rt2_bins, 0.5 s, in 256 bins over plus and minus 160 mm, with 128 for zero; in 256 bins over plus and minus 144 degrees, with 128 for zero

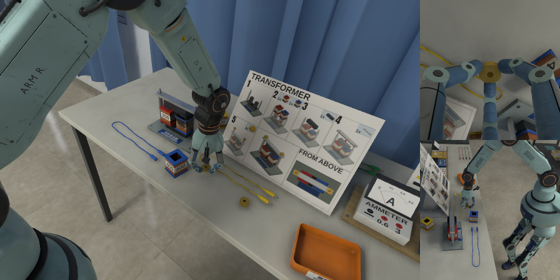R 433 -205 851, 1 1 -100, 22 98 1, 23, tips 0 -19 146, 18 10 146, -17 10 146. Base. Camera -102 -390 1423, 73 24 -63, 36 -93 5

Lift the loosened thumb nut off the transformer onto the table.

0 122 119 102 128 128 128 240 128 124 130 133 130 131 123 131 132 128 128 128
